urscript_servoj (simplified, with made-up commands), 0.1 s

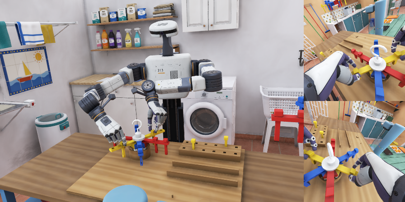R joints 75 34 -64 57 103 -69 -22, 688 -182 110, -21 27 -94, 73 68 3, 12, tips 16 29 124, 15 67 126, 7 44 64, -10 42 57, -22 41 52. L joints 88 6 -94 96 45 -103 138, 568 -57 116, 30 -20 -93, -71 -70 -8, 12, tips 17 -29 124, 16 -68 125, 7 -44 64, -10 -43 57, -22 -41 52. Torso joints 716. Base. Camera 1635 104 570, -95 -14 -28, -12 99 -8
right: servoj([1.3141, 0.5966, -1.1241, 0.9983, 1.7939, -1.1968, -0.3786])
right: rq_move(223)
right: set_thumb([0.016, 0.029, 0.124])
right: set_index([0.015, 0.067, 0.126])
right: set_middle([0.007, 0.044, 0.064])
right: set_ring([-0.010, 0.042, 0.057])
right: set_little([-0.022, 0.041, 0.052])
left: servoj([1.5378, 0.0964, -1.6321, 1.6790, 0.7795, -1.8044, 2.4067])
left: rq_move(222)
left: set_thumb([0.017, -0.029, 0.124])
left: set_index([0.016, -0.068, 0.125])
left: set_middle([0.007, -0.044, 0.064])
left: set_ring([-0.010, -0.043, 0.057])
left: set_little([-0.022, -0.041, 0.052])
set_torso([0.716])
set_base([0.000, 0.000, 0.0000])

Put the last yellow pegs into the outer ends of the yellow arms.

right: servoj([1.3230, 0.5985, -1.1235, 1.0042, 1.7933, -1.2035, -0.3696])
right: rq_move(206)
right: set_thumb([0.015, 0.023, 0.124])
right: set_index([0.015, 0.069, 0.126])
right: set_middle([0.007, 0.043, 0.072])
right: set_ring([-0.010, 0.041, 0.062])
right: set_little([-0.021, 0.039, 0.058])
left: servoj([1.5709, 0.1311, -1.6024, 1.7213, 0.8105, -1.8291, 2.3902])
left: rq_move(211)
left: set_thumb([0.015, -0.025, 0.124])
left: set_index([0.015, -0.069, 0.125])
left: set_middle([0.007, -0.042, 0.071])
left: set_ring([-0.010, -0.041, 0.064])
left: set_little([-0.021, -0.039, 0.058])
set_torso([0.719])
set_base([0.000, 0.000, 0.0003])
